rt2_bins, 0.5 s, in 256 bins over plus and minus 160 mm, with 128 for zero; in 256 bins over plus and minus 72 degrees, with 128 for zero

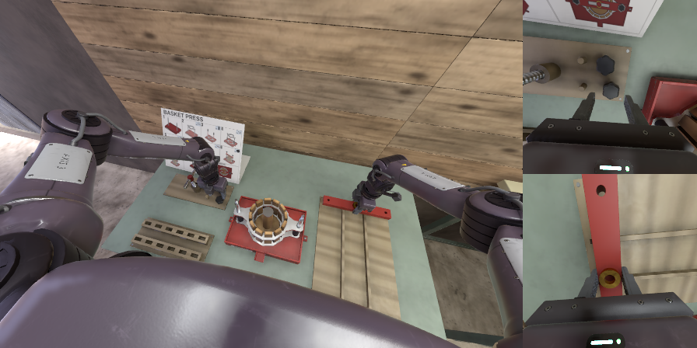R 571 -285 55, 0 0 -100, -100 0 0, 40. L 469 313 66, 0 0 -100, 1 -100 0, 54. Base. Camera 129 18 796, 56 15 -82, 26 -97 0

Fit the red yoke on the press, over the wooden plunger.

0 103 197 179 128 128 128 255 128 128 128 128 128 128 131 128 128 128
